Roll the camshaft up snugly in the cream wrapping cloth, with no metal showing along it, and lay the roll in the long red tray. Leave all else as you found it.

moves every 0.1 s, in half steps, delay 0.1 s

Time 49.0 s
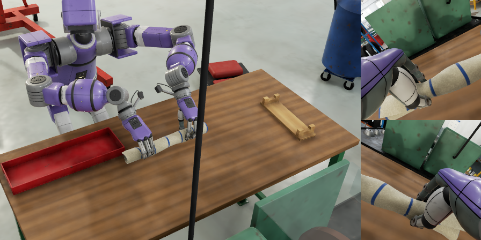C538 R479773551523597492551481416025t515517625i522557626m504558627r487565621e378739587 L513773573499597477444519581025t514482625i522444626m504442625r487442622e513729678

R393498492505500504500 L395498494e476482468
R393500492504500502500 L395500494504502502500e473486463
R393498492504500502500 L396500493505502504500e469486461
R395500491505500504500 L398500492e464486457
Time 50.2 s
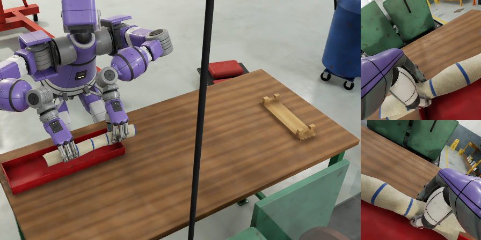C538 R415775546518598500552490415025t515517625i522557626m504557627r487565621e325742597 L449774568493598484446510583025t514482625i522444626m504442625r487442622e489723654

R409500494504500502500 L409498494504500502500e439508464
R423500494504500502500 L426498494504500502500e451516470
R442498496 L445498496e468526478
R467498498 L470498499501500502500
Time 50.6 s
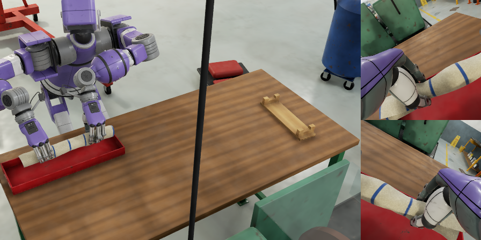C538 R396775545517598502552493415025t514517625i521557626m504557627r487565621e313744605 L430775567492599487446507584025t514482625i522444626m504442625r487442622e476724647

R487496499
L501496502
hold
L501496502
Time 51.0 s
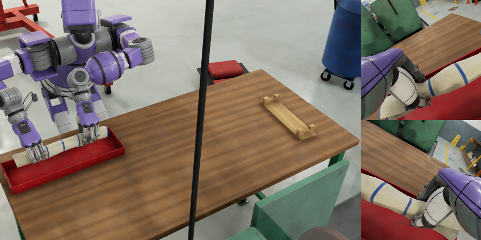C538 R392775545517599503552493415025t514517625i521557626m504557627r487565621e311745607 L426775566491599487446506584025t514482625i522444627m504442625r487442622e473727645

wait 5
R498502501 L501500502
R498520504 L499520506e503524493
R496542505 L497540507e505544489
R495550503 L496550505e506544491
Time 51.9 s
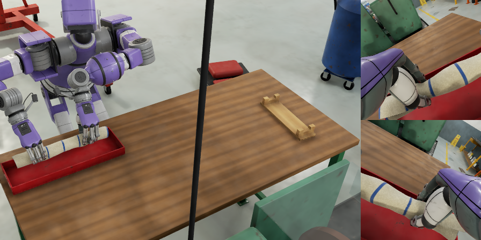C538 R391777545517599503552493415025t515517625i521557626m504557627r487565621e310745607 L426777567491599487446507584025t514482625i522444627m504441625r487442622e474729644

R497546502500500500500 L498546504e503540493
R498534501 L499536503e504540495
R500528500 L501528502e501536494
R500510500 Le502516499
